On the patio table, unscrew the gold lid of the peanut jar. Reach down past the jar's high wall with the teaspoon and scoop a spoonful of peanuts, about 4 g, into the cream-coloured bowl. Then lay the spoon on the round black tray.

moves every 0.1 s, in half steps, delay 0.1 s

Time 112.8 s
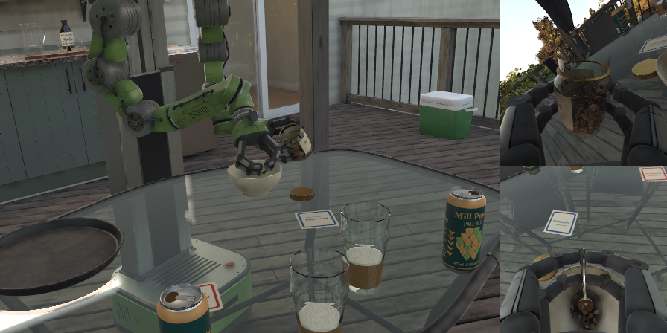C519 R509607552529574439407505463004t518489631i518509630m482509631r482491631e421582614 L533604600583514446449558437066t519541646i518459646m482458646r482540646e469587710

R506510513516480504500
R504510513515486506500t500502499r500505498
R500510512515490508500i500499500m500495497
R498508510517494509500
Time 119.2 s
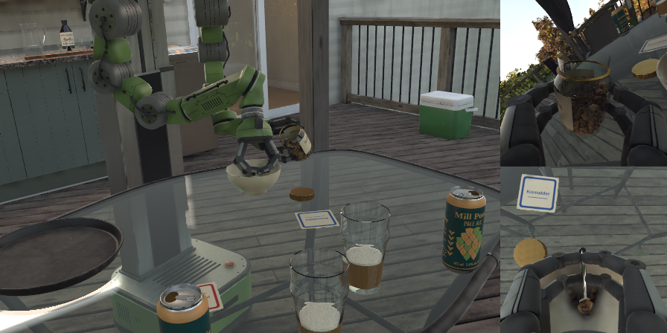C519 R505611556503591458402494480000t518491629i518505629m482509631r482491631e433575609 L533604600583514446449558437066t519541646i518459646m482458646r482540646e469587710

R497494506516500504500
R497494506517500505500
R499492504519500505500
R500494502521500505500
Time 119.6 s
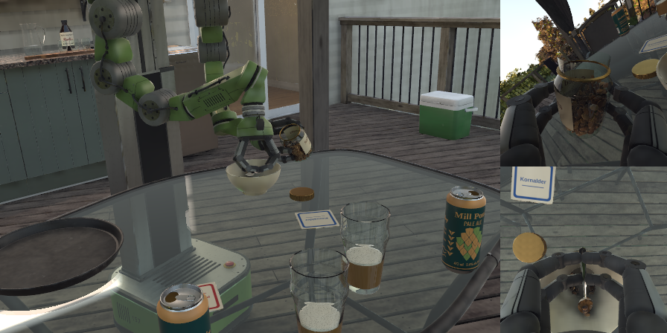C519 R505610558500595470402493479000t518491629i518505629m482509631r482491631e437572606 L533604600583514446449558437066t519541646i518459646m482458646r482540646e469587710

R498494498523500506500
R499494494527500506500
R502490488529500507500
R503490482529500509500
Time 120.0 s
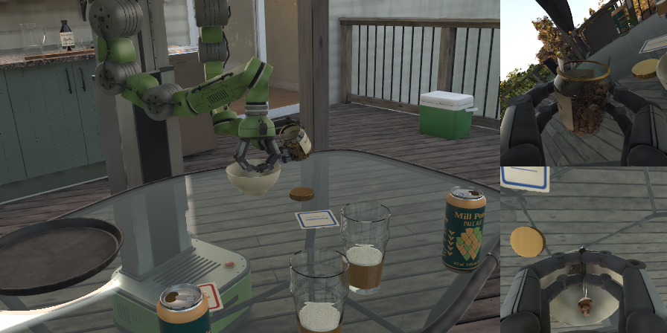C519 R505609557495599489403493478000t518491629i518505629m482509631r482491631e442566600 L533604600583514446449558437066t519541646i518459646m482458646r482540646e469587710

R503490478525500508500
R505490483519500505500
R502492490514500502500
R499494496508500501500
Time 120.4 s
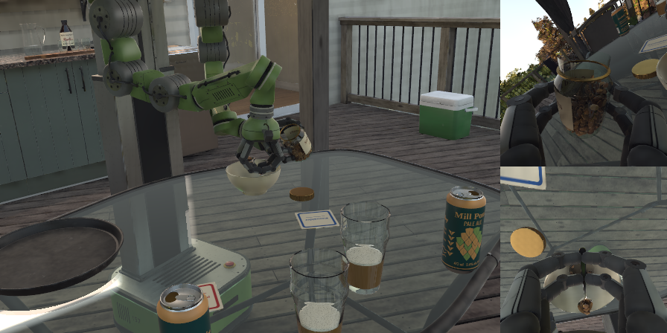C519 R506608553491599505403492476000t518491629i518505629m482509631r482491631e448559592 L533604600583514446449558437066t519541646i518459646m482458646r482540646e469587710

hold
hold
hold
hold
